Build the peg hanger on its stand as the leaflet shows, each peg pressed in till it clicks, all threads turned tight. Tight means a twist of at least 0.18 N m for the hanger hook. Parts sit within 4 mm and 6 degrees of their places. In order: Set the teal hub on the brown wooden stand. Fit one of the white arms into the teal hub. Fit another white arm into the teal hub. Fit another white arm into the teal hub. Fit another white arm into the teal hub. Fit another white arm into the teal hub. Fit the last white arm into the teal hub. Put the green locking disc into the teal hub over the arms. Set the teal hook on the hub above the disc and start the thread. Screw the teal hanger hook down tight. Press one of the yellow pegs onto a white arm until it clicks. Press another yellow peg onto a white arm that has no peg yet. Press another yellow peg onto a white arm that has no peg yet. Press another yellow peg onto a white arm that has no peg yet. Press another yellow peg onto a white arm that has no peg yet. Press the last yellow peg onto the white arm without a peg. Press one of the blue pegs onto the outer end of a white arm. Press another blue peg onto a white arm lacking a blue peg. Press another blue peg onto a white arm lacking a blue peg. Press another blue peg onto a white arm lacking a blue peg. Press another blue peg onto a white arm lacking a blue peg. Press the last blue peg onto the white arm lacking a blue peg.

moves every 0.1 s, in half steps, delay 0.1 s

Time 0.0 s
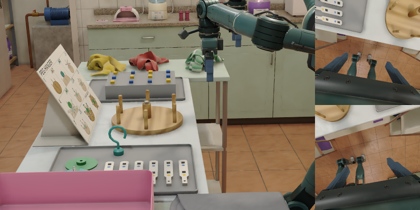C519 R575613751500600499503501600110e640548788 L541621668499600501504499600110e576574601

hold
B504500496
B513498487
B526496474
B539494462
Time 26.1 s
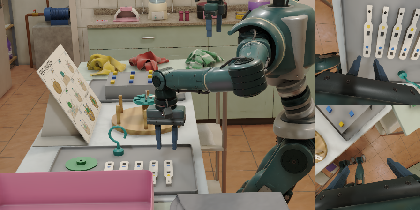C519 R559613799499600499543501590110e633548809 L505666615500600501401500513036e561595567

L499518414497480499500e550494493
L499512444500486500500e528498497
L500506469500492500500e516502500
hold
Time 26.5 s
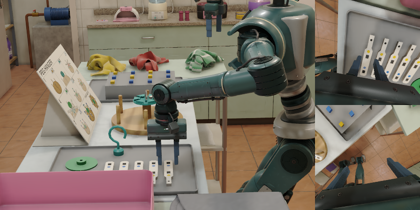C519 R559613799499600499543501590110e633548809 L505669602500600500400500502036e568594566

L499500498
hold
hold
L500510500
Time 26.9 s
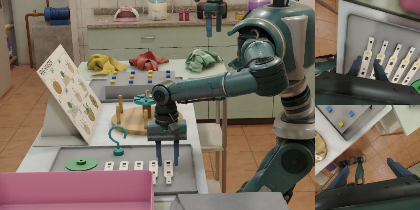C519 R559613799499600499543501590110e633548809 L504669602500600500400500501036e568595566

L502520499
L503530501
L501534502
L500530500
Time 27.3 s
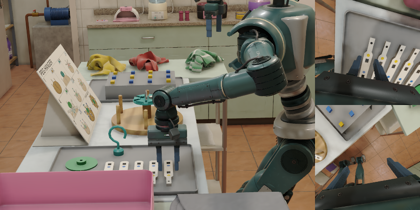C519 R559613799499600499543501590110e633548809 L505675602500600500400500501036e566594566

L500522500
L502512499
L500504500500500500464
hold
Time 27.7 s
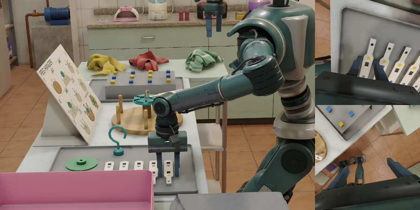C519 R559613799499600499543501590110e633548809 L505678602500600500400500501032e565594567

hold
hold
L500498500
L500484500
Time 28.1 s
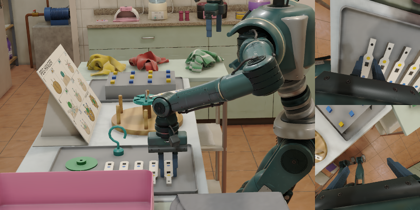C519 R559613799499600499543501590110e633548809 L505678602500600500400500501025e565594567

L499466503
L499438514e516504500
L497418530e508508498
L491422562e474504499
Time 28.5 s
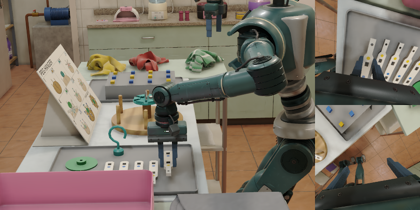C519 R559613799499600499543501590110e633548809 L505665605500600500400500501025e568595566

L487438594e434504507
L485456619e403504517
L483468631
L481474635
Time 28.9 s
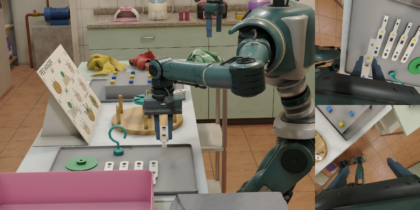C519 R559613799499600499543501590110e633548809 L502655628500600500400500501025e549595570

L482476637
L483476634501500502500
L483476634
L482476637e388486605
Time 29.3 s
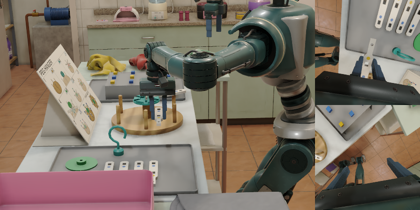C519 R559613799499600499543501590110e633548809 L498649658500600500400500501025e521594586

L482476637500500500500e398482618
L482476637e414480624
L484476636
L484476636
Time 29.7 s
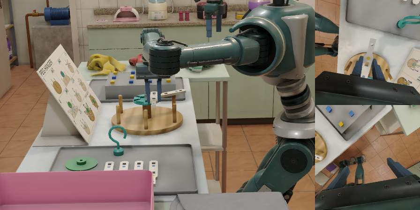C519 R559613799500600499543501590110e633548809 L495644687500600499400500501025e501590613

L482476637
L481476635
L481476635
L483486627
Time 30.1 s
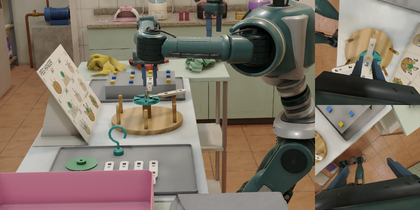C519 R559613799499600499543501590110e633548809 L491639717501600499400501501025e495588642

L483500615
L487530587
L489556556501502502500
L492558526
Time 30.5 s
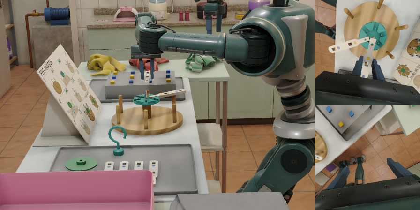C519 R559613799499600499543501590110e633548809 L489644736501600499400501502025e497590662

L495544508
L497524499
L499508498
hold
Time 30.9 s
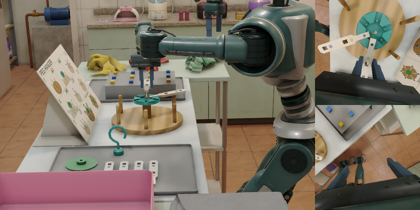C519 R559613799499600499543501590110e633548809 L489650737500600500400500502025e497593663

hold
L499510498
L499520498
L500522500e499504498
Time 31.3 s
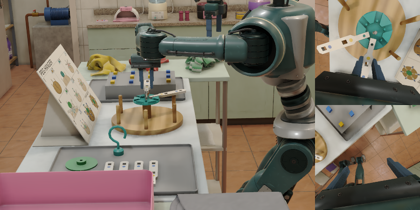C519 R559613799499600499543501590110e633548809 L489652737500600500400500502025e497594662

L500518500
L500514500501500502500
L500514500
L500508500
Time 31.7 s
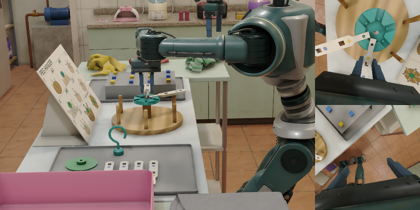C519 R559613799499600499543501590110e633548809 L489656737499600500400499502025e497595662

L500504500
hold
hold
L500504500499500498511
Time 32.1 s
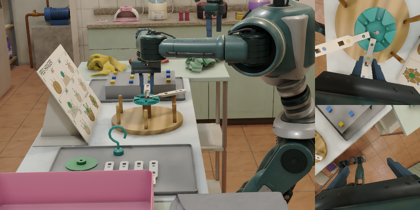C519 R559613799499600499543501590110e633548809 L489656737499600501400499502025e497595662

hold
hold
hold
L500492500
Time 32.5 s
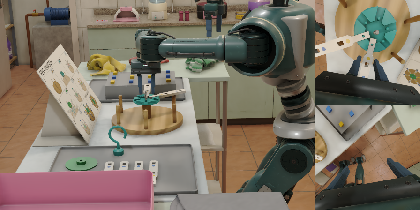C519 R559613799499600499543501590110e633548809 L489656737500600500400500502036e497596662

L500478500
L500458496
L500436484
L502434464
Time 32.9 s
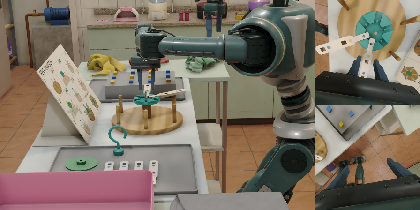C519 R559613799499600499543501590110e633548809 L489648736500600500400500502036e497591661

L502452438
L504482409
L505508387
L506524378
